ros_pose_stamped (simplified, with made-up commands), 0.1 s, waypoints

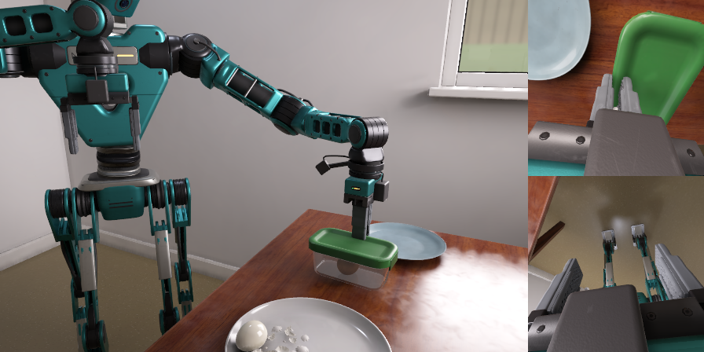R 410 10 283, 0 0 -100, 0 -100 0, 94. L 491 495 83, 1 0 -100, 64 -77 1, 11. Camera 1154 78 428, -92 28 -28, 30 96 0
right_pose: {position: {x: 0.4097, y: 0.0102, z: 0.2830}, orientation: {x: 1.000, y: 0.000, z: 0.000, w: 0.000}}
right_gripper: {position: 0.0940}
left_pose: {position: {x: 0.4912, y: 0.4947, z: 0.0827}, orientation: {x: 0.940, y: 0.342, z: 0.003, w: 0.003}}
left_gripper: {position: 0.0110}

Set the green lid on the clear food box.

right_pose: {position: {x: 0.4096, y: 0.0102, z: 0.2830}, orientation: {x: 1.000, y: 0.000, z: 0.000, w: 0.000}}
left_pose: {position: {x: 0.4905, y: 0.4949, z: 0.0792}, orientation: {x: 0.940, y: 0.342, z: 0.003, w: 0.001}}
left_gripper: {position: 0.0079}
